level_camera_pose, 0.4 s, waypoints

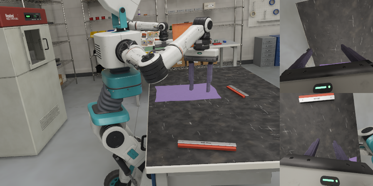R 228 312 945, -5 100 -1, -87 -4 49, 60. L 155 340 1686, 0 100 0, 100 0 -8, 128. Base. Camera 606, -3 31 95, 100 9 0
R557578486495600499413496549060 L539585671500600500600500492128 B500500500

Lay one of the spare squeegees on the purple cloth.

R555581466490599499445495583060
